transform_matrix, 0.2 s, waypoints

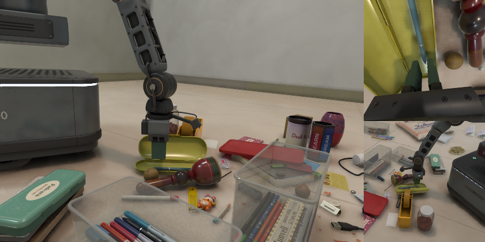R 376 -357 57, 0 -1 -100, -43 -90 0, 15. Camera 130 -930 311, 47 85 -25, 88 -47 5
matrix: 0.901 -0.434 0.002 0.376 -0.434 -0.901 -0.005 -0.357 0.004 0.004 -1.000 0.057; gripper: 0.015

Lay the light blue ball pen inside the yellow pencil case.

matrix: 0.901 -0.434 0.001 0.377 -0.434 -0.901 -0.004 -0.357 0.003 0.003 -1.000 0.094
